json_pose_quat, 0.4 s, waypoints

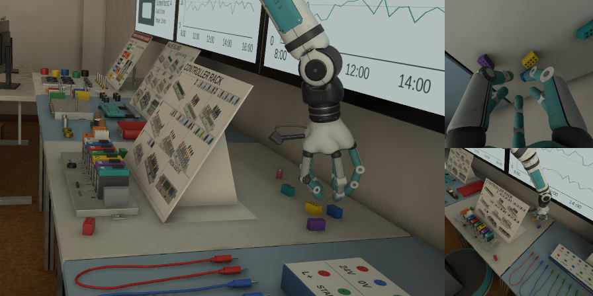R 678 -293 846, 25 0 -97, 96 16 24, 42, tips 0 -29 146, 27 -9 146, 17 23 147, -17 24 146, -28 -9 147. Base. Camera 124 -1185 1160, 32 92 -24, 95 -31 9
{"arm": {"position": [0.678, -0.293, 0.846], "rotation": [0.093, 0.642, 0.757, 0.082], "gripper": 0.042, "thumb": [0.000, -0.029, 0.146], "index": [0.027, -0.009, 0.146], "middle": [0.017, 0.023, 0.147], "ring": [-0.017, 0.024, 0.146], "little": [-0.028, -0.009, 0.147]}, "base": [0.000, 0.000, 0.000]}

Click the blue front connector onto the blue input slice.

{"arm": {"position": [0.705, -0.277, 0.834], "rotation": [0.116, 0.628, 0.761, 0.110], "index": [0.028, -0.009, 0.146], "middle": [0.017, 0.024, 0.147], "little": [-0.028, -0.009, 0.146]}, "base": [0.000, 0.000, 0.001]}
